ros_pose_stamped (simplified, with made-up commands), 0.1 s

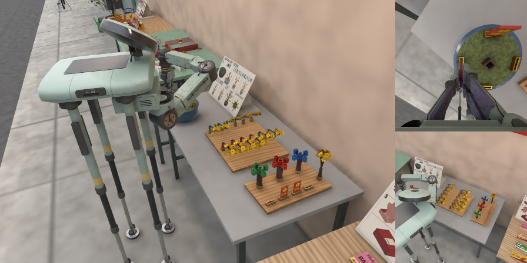R 239 508 185, 0 1 -100, 87 -49 0, 4. Base. Camera 372 -1325 1070, 1 83 -56, 99 -7 -8
pose: {position: {x: 0.2390, y: 0.5076, z: 0.1850}, orientation: {x: -0.863, y: -0.505, z: -0.003, w: 0.003}}
gripper: {position: 0.0039}
base: {forward: 0.0000, left: 0.0000, turn_left: 0.000}

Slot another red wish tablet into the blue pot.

pose: {position: {x: 0.2404, y: 0.5075, z: 0.1820}, orientation: {x: -0.863, y: -0.505, z: 0.001, w: 0.002}}
gripper: {position: 0.0000}
base: {forward: 0.0000, left: 0.0001, turn_left: 0.000}
